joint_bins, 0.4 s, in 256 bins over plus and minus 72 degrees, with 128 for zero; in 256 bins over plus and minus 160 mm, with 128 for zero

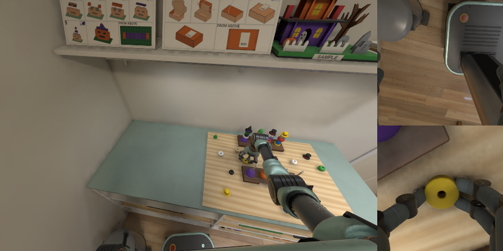R joints 32 19 43 16 -77 -67, 549 -424 825, 0 0 -100, 60 80 0, 30, tips 0 -24 145, 12 25 146, -12 23 146. L joints -52 4 121 2 -70 92, 125 250 806, 0 0 -100, -1 -100 0, 126, tips 0 75 145, 12 -74 147, -12 -74 147. Torso joints 850. Base. Camera 133 -5 1614, 70 -4 -71, -5 -100 0

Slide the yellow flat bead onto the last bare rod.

124 131 140 131 120 130 31 128 125 130 128 130 129 128 130 129 128 128 128 128 128 128 255 128 128 128 128 128 128 128 128 128 128 128 128 128
